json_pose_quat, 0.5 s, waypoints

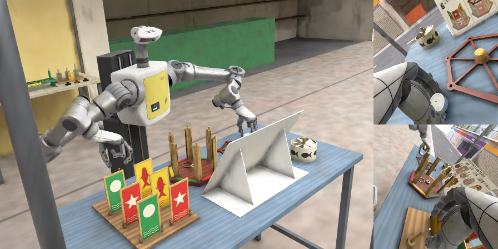R 279 -553 157, 7 3 -100, 70 71 6, 43, tips 14 22 134, 25 80 135, 6 80 136, -11 44 71. L 551 141 19, 0 0 -100, -99 16 0, 33, tips 14 -23 134, 26 -72 136, 7 -73 136, -11 -43 71. Base. Camera 1072 -1432 728, -45 82 -36, 89 46 -7
{"right": {"position": [0.279, -0.553, 0.157], "rotation": [0.026, 0.378, 0.925, 0.024], "gripper": 0.043, "thumb": [0.014, 0.022, 0.134], "index": [0.025, 0.080, 0.135], "middle": [0.006, 0.080, 0.136], "ring": [-0.011, 0.044, 0.071]}, "left": {"position": [0.551, 0.141, 0.019], "rotation": [0.001, 0.649, -0.761, -0.001], "gripper": 0.033, "thumb": [0.014, -0.023, 0.134], "index": [0.026, -0.072, 0.136], "middle": [0.007, -0.073, 0.136], "ring": [-0.011, -0.043, 0.071]}, "base": [0.000, 0.000, 0.000]}

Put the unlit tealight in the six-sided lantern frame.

{"right": {"thumb": [0.014, 0.021, 0.135], "index": [0.025, 0.081, 0.136], "middle": [0.006, 0.081, 0.136]}, "left": {"position": [0.550, 0.141, 0.044], "gripper": 0.018, "thumb": [0.015, -0.030, 0.133], "index": [0.026, -0.070, 0.135], "middle": [0.007, -0.070, 0.134], "ring": [-0.011, -0.044, 0.067]}}
